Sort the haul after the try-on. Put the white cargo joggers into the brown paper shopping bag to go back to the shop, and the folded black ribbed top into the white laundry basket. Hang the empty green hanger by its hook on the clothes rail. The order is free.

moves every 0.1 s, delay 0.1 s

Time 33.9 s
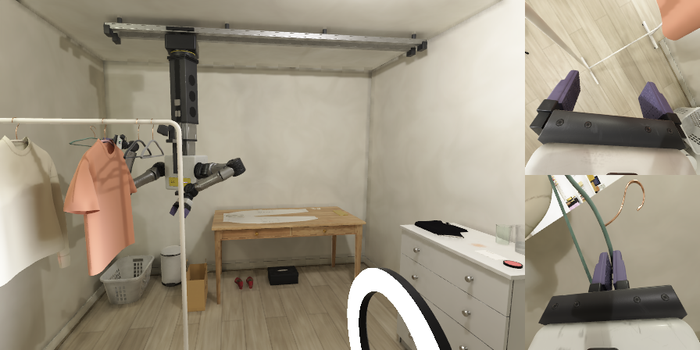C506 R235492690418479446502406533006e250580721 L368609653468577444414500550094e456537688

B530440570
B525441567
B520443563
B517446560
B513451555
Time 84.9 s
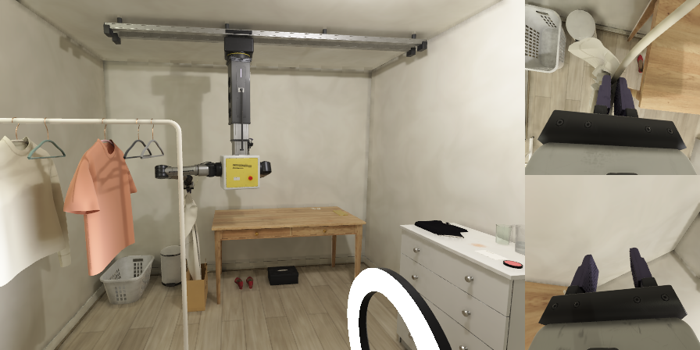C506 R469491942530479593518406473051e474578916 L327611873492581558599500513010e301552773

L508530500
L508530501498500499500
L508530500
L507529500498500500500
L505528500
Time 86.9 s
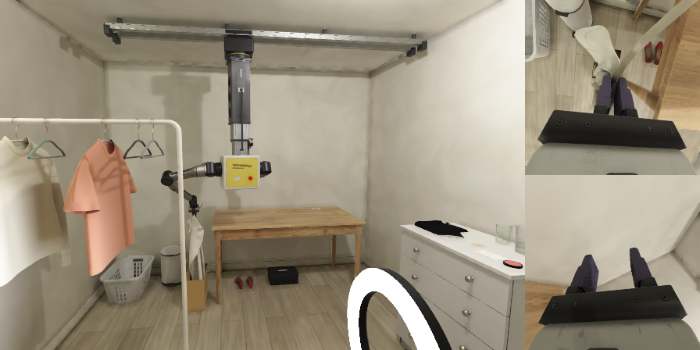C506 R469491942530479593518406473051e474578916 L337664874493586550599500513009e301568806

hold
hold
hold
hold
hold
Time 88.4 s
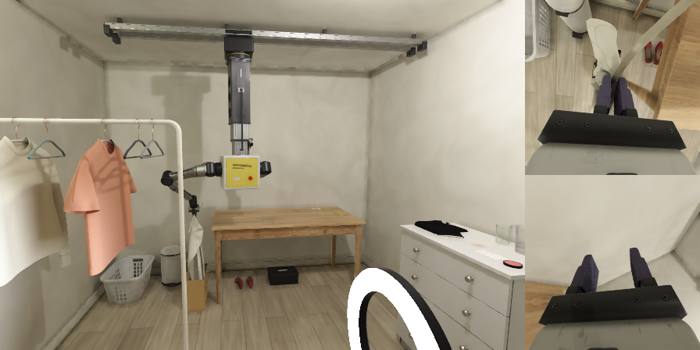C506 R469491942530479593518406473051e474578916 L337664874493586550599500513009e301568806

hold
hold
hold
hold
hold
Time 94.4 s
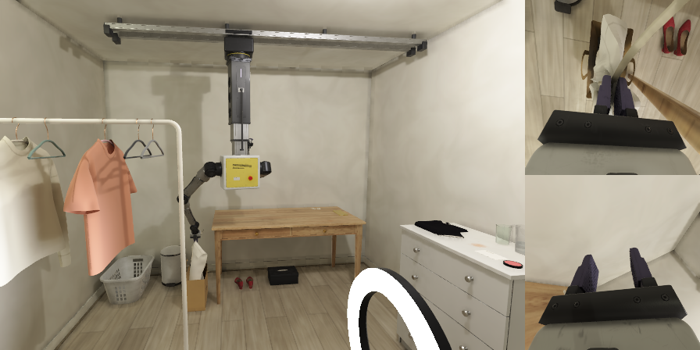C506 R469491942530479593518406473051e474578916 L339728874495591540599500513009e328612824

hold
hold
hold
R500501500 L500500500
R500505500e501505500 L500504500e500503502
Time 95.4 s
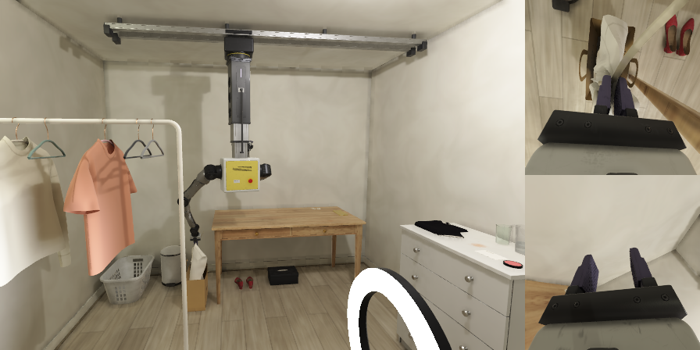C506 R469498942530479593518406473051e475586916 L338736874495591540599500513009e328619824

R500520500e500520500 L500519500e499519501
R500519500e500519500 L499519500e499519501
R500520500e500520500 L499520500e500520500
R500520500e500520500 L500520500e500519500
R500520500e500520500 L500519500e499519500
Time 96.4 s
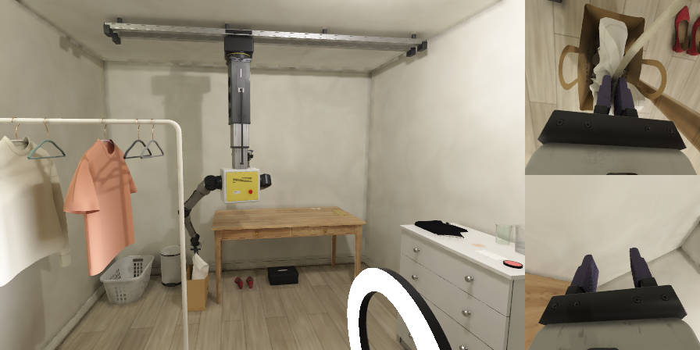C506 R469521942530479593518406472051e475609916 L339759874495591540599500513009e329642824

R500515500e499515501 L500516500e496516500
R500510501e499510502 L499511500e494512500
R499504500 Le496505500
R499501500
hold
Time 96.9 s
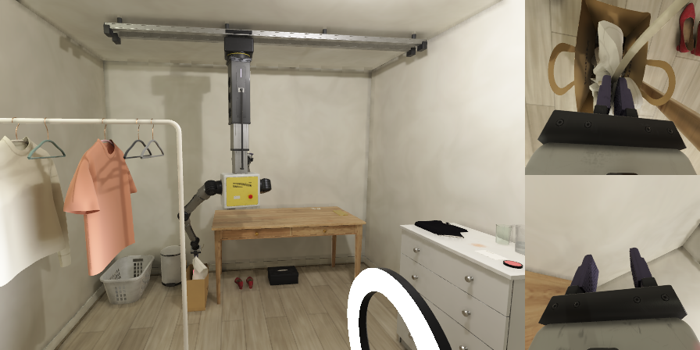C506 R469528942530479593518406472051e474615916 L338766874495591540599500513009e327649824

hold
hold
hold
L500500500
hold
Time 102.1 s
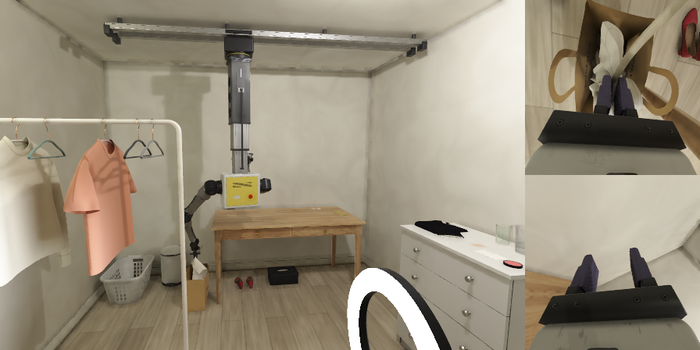C506 R469528942530479593518406473051e474616916 L336770877494591540599500516009e332652826

L497505503500499500500
L498503502
hold
hold
hold
hold
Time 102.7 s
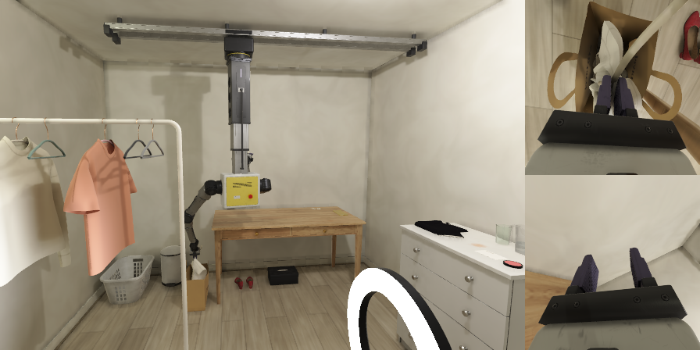C506 R468528942530479593518406473051e474616916 L334772878493591540598500517009e335655827

R500501500 L500501500
R500504500e500504500 L500505500e500504502
R500510500e500510500 L500510500e499510502
R500516500e500516500 L500516500e498516500
R500521500e501521500 L500521500e501521500
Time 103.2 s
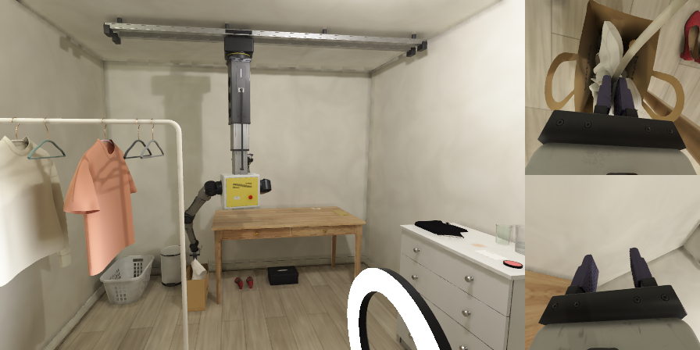C506 R469531942530479593518406473051e474618916 L334774878493591540598500517009e336657828

R500526500e501526499 L500526499e505526500
R500525500e501525499 L500525500e504524500
R500524500e500524499 L500523500e502523500
R500521500e500522500 L499520500e500521500
R500521500e500521500 L499520500e500520500
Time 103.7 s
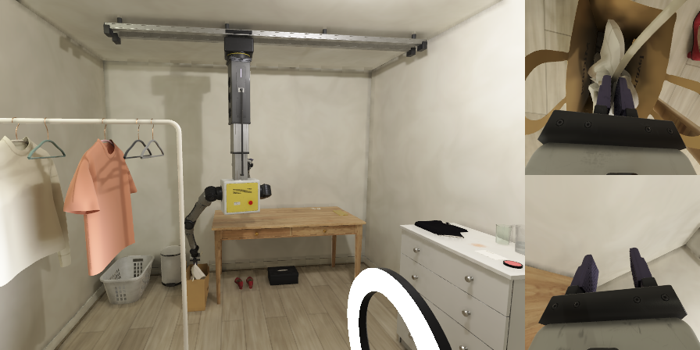C506 R469542942530479593518406472051e475631916 L334786878493591540599500517009e337670828

R500520500e500520500 L500521500e500520500
R500521500e500521500 L501521500e499520500
R500520500e500520500 L500520500e498519500
R500521500e500521500 L499520500e499520500
R500521500e500521500 L499521500e500521500
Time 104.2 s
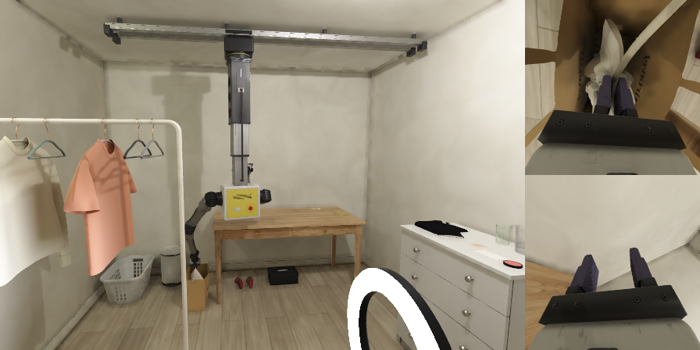C506 R469555942530479593518406472051e475643916 L334799878493591540598500517009e337681828

R500520500e500520500 L500520500e499520500
R500520500e500520500 L501520499e500520500
R500519500e500519500 L500519500e499519501
R500517500e499517501 L500517500e495516501
R500511500e499511502 L500511500e492511501
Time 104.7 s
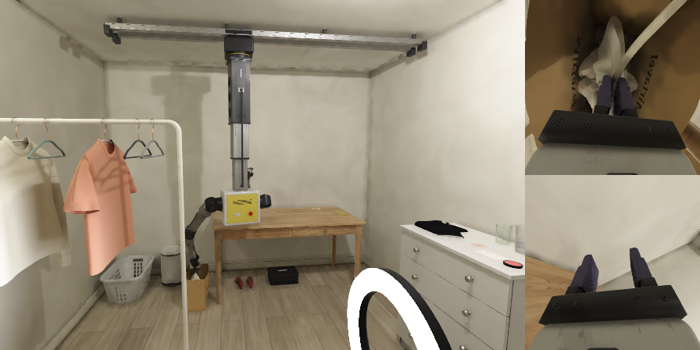C506 R469567942530479593518406472051e475654916 L334810878493591540598500517009e337693828

R500505500 L499505500e495505500
Le499501500
hold
hold
hold
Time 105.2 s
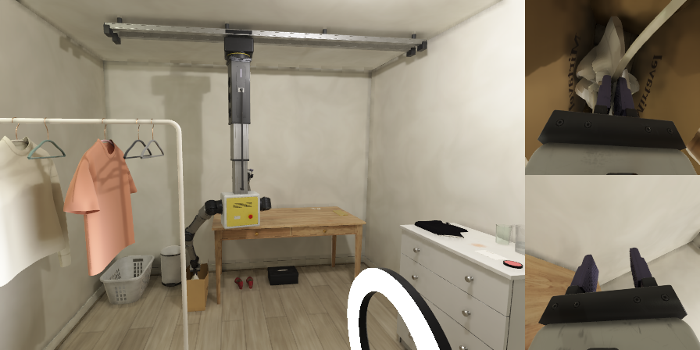C506 R469569942530479593518406472051e474657916 L334813878493591540598500517009e335696828

hold
hold
hold
hold
hold
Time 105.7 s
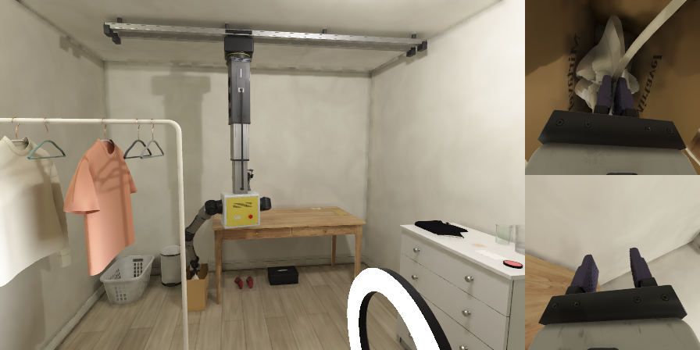C506 R469570942530479593518406472051e475657916 L334813878493591540598500517009e335696828

hold
hold
hold
hold
hold
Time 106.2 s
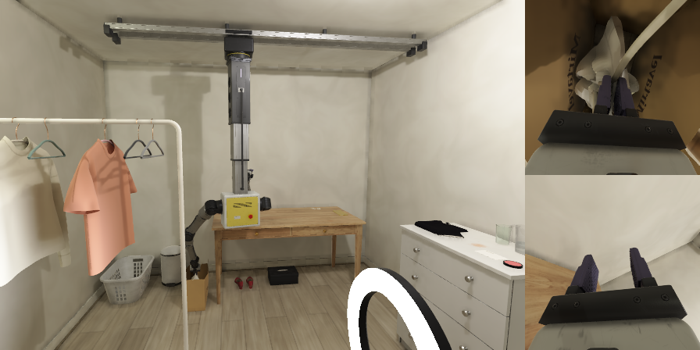C506 R469570942530479593518406472051e475657916 L334813878493591540598500517009e335696828

hold
hold
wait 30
L500500500500499500540
L500500500500499500540
L500500500500500500540
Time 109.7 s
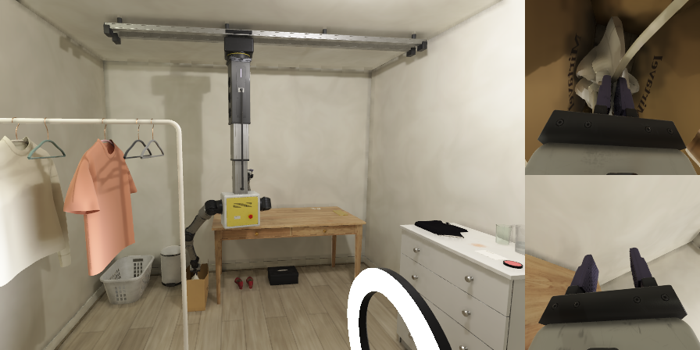C506 R469570942530479593518406472051e475657916 L334813878493591540598500518009e335696828

L500500500500500500540
L500500500500500500540
L500500500500500500540
L500500500500500500539
hold
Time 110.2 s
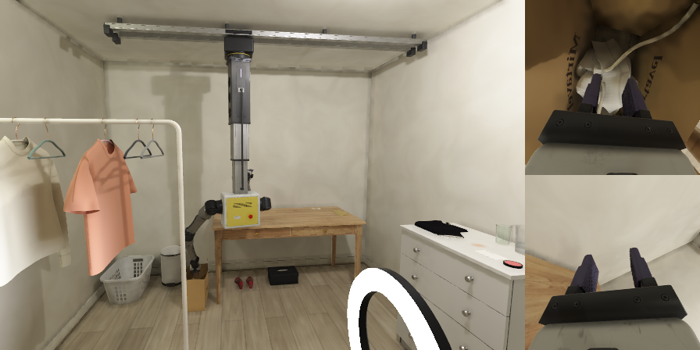C506 R469570942530479593518406472051e475657916 L334813878493591540598500518036e335696828

hold
hold
hold
hold
hold
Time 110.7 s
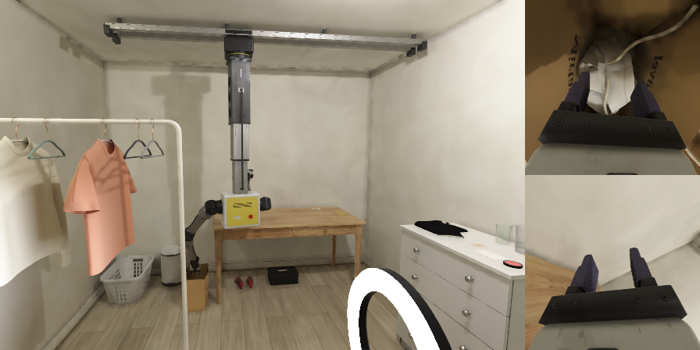C506 R469570942530479593518406472051e475657916 L334813878493591540598500518066e335696828

L500497500
L500493500
L500486500
L500480500
L500475499
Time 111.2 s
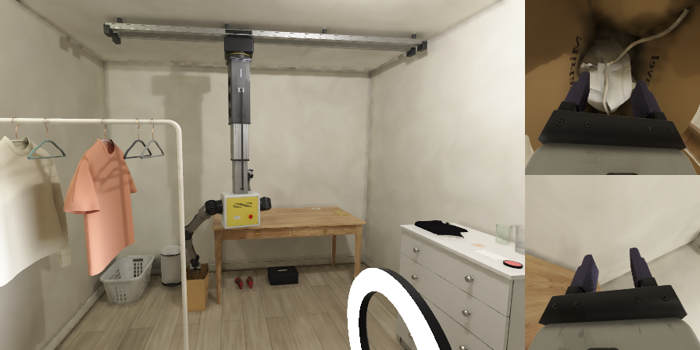C506 R469570942530479593518406472051e475657916 L335809878492591540598500518066e332693828

L501471499
L501468499
L501467499
L501465500
L501463500501501500500
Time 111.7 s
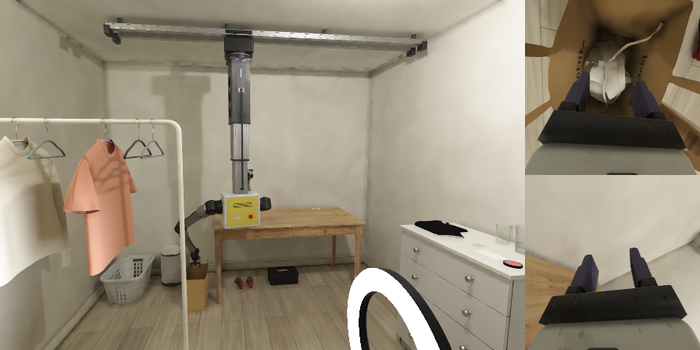C506 R469570942530479593518406472051e475657916 L335792878492591540598500518066e319679827

L501458500502501500500
L501455499502501500500
L501452500502501500500
L502451500503502500500
L502451500503502500500e484471479
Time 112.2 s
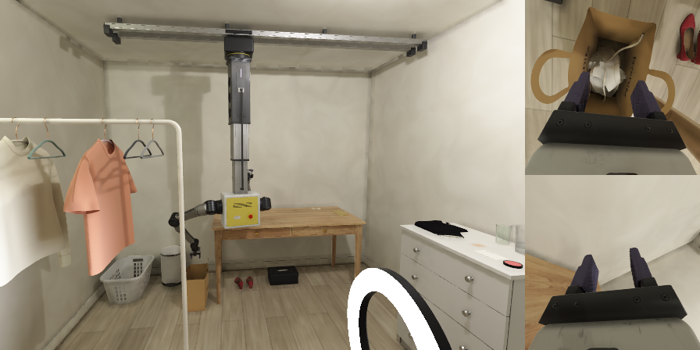C506 R469570942530479593518406472051e475657916 L336767877493590544599500516066e308661822

L501452500503501500500e486475474
L501455500503501500500e489478476
L501461500503501501500
L500471501502501501500
L500482501501501500500
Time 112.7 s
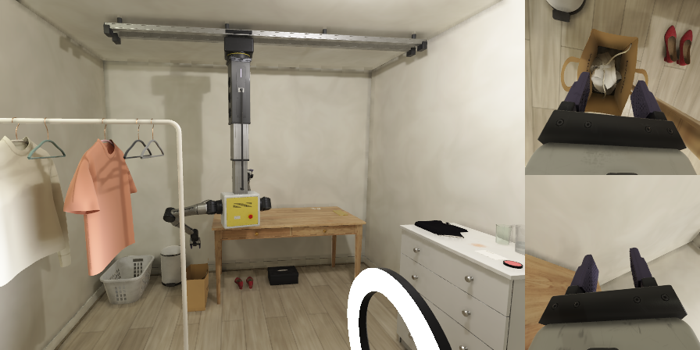C506 R469570942530479593518406472051e475657916 L337743877493587549599500514066e302648810

L500491501
hold
hold
hold
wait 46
L500495502500500500519
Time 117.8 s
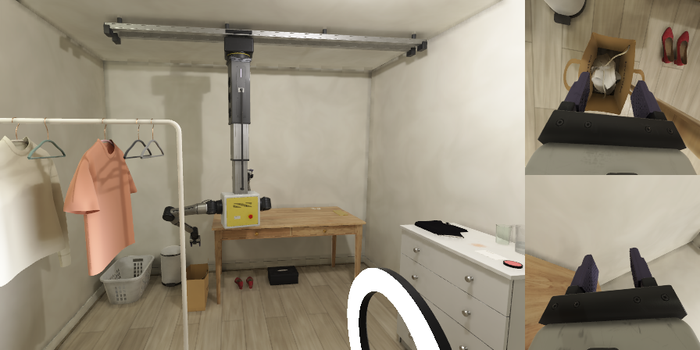C506 R469570942530479593518406472051e475657916 L337740877493587549599500513066e301645808

L499487504501500500500
L498477506502499500500
L498468508502498500500
L498459510502498501500
L498453512502499501500
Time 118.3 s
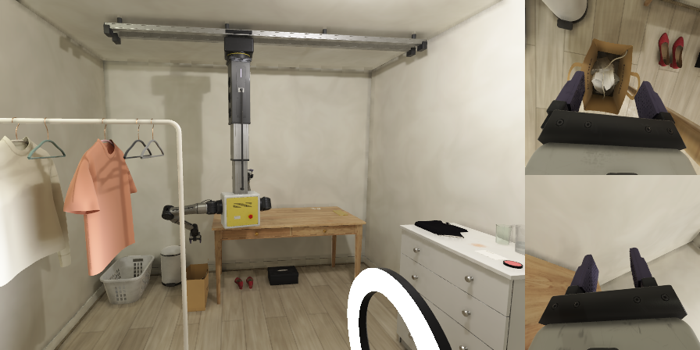C506 R469570942530479593518406472051e475657916 L336730880493586551599500515084e300641805

L497451513502499500500
L497451513503498500500
L497451513503498500500
L497452512502498500500e499483494
L498451513502498501500
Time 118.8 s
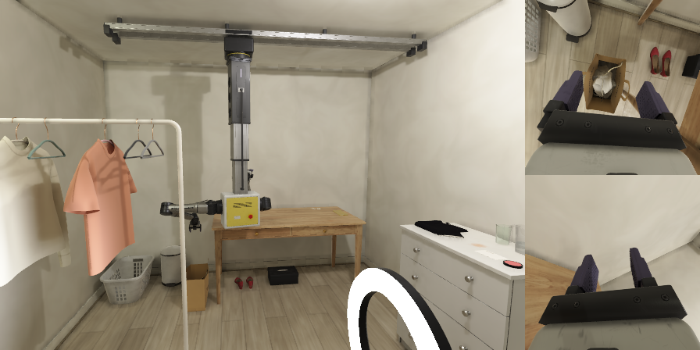C506 R469570942530479593518406472051e475657916 L334703886490583555598500518085e299631798

L498451513503498501500
L499451512503498500500
L500451512502498500500
L501451512502498501500
L501450513502498501500e502481507
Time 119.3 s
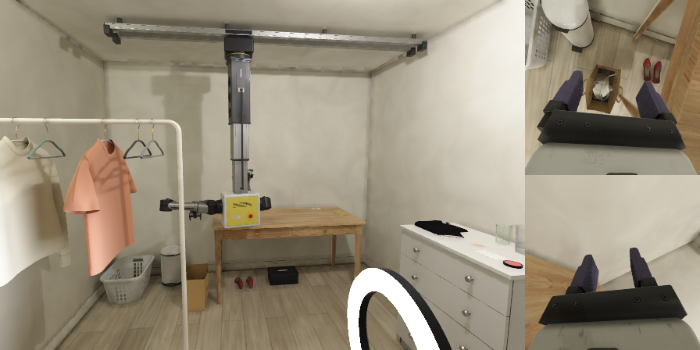C506 R469570942530479593518406473051e475657916 L334676893487581558598500521085e299624797

L501451512502498500500
L501451512502498500500
L502451512502498501500
L502451512502498501500
L502451512502497500500
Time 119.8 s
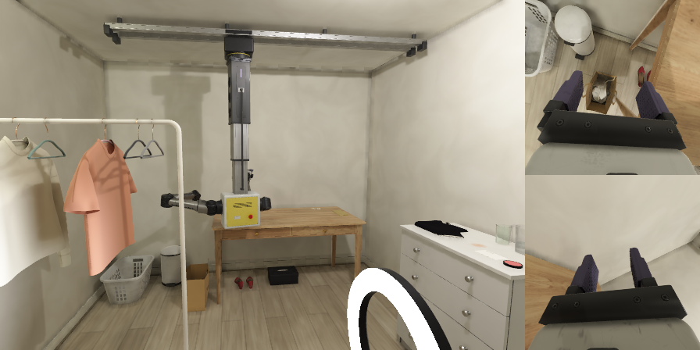C506 R469570942530479593518406472051e474657916 L334652899485578560597500525085e300614801

L502451511502498500500
L501451511502498501500e506478511
L501452511502498501500e508475512
L502456511502498501500
L502463509502498500500
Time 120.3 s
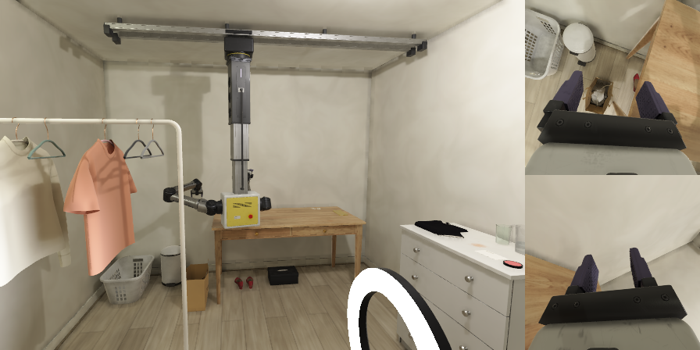C506 R469570942530479593518406473051e475657916 L335622905481576562596500529085e303603808

L501474506
L500484503
L500492502
hold
hold
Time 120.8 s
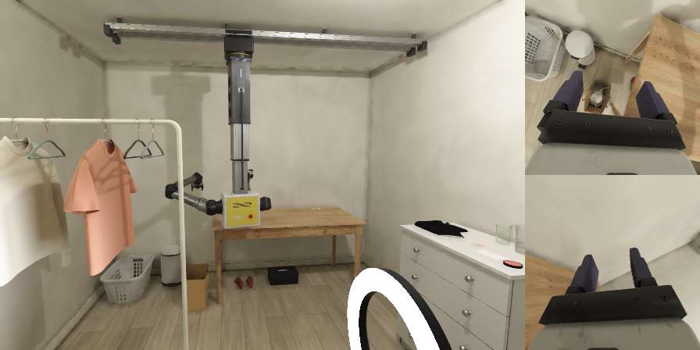C506 R469570942530479593518406472051e475657916 L336609909480575563595499531085e305597811

hold
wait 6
B500499497
B499496491
B499493484
B499490477
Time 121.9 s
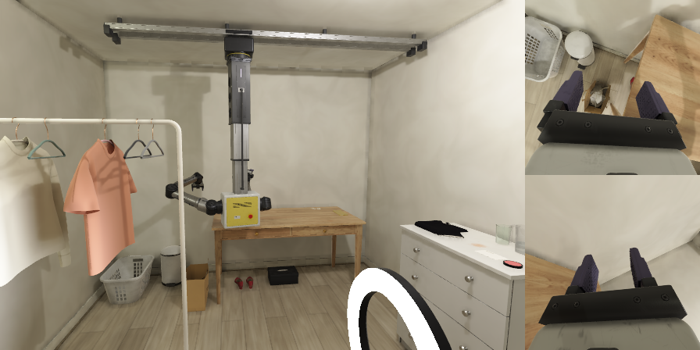C506 R471570942531479593518406472051e477657916 L337609910481575564595500530085e306597813

B498488470
B497485464
B498481459
B499478453
B498475448
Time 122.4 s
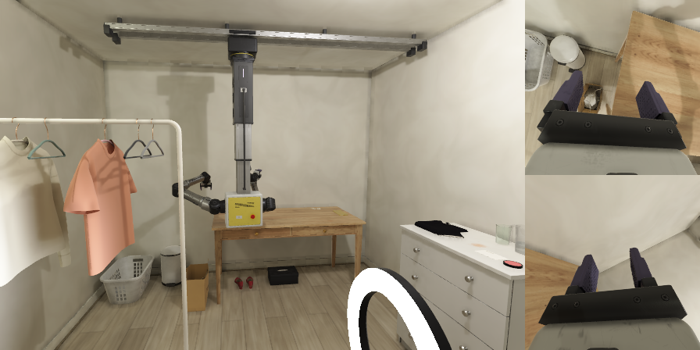C506 R494570939542479588515406470051e497657913 L358609924488575565598500518085e316597832

B499471443
B502468438
B503466433
B504463429
B507460427
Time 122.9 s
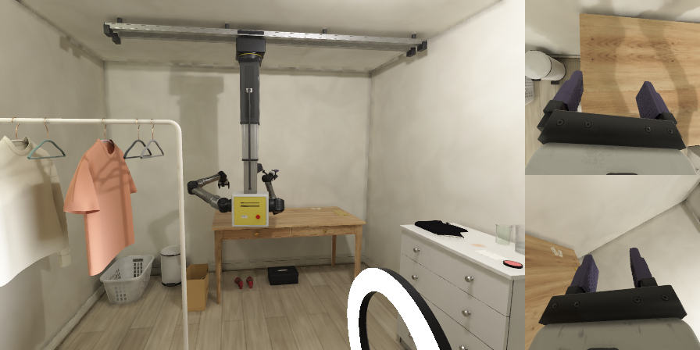C506 R535570932558479578508406468051e537657904 L398609944502575566600499498085e341597866

B510458423
L501500500501500500500 B513457421
B516456419
B519456418
B522457416
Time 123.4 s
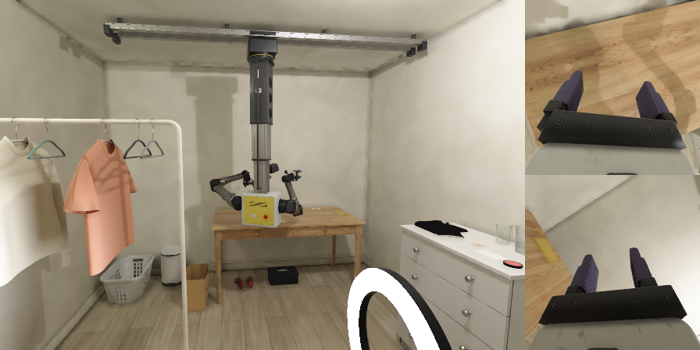C506 R597570909580479556498406467051e586657885 L471609964523574563594500466085e388597905

B525458415
B528459416
B530462417
B531465419
B532468420
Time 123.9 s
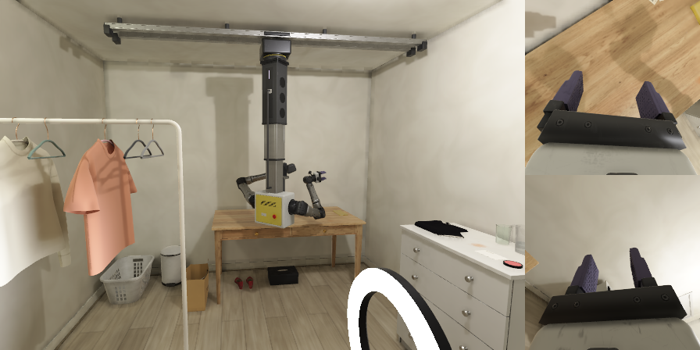C506 R650569877594479527487406470051e632657857 L548609968541574552579500438085e450597939

B533472422
B533476425
B532479429
B530482433
B528485437
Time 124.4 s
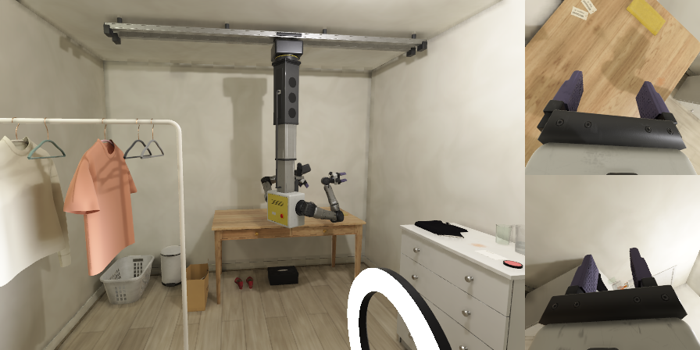C506 R686569841598479499479406474051e663657828 L615609959555574538557500418085e513597959

B526488440
B524490446
B521492452
B518495457
B516496462
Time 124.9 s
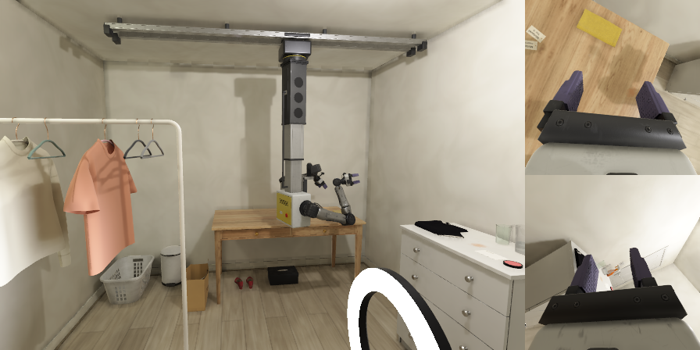C506 R703569813595478478474406480051e678657805 L659609943562574525538500408085e560597965

B513497469
B510498476
B507498482
B505499489
B502500495
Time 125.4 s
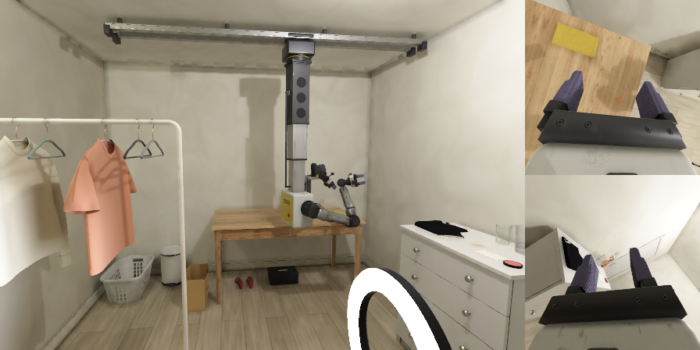C506 R708569798592479467472406483051e682657793 L679609932564574518528500404085e583597966

B501500496
B503500492
B506499485
B509499478
B511499471
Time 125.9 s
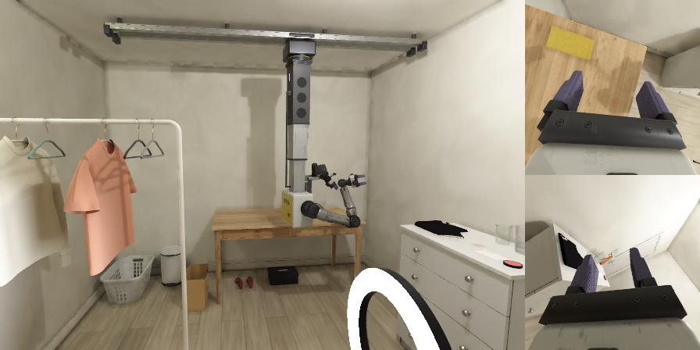C506 R709570795591479465472406483051e683657790 L683609930565574517525500403085e589597966

B514498465
B517499460
B520500454
B522499448
B525500443
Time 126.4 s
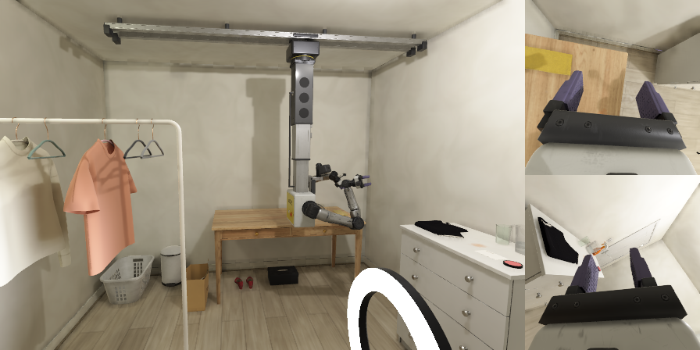C506 R712570777585479452469406488051e686657776 L706609914566574507511500401085e618597963

B529502439
B532504435
B534506430
B537507427
B539510424
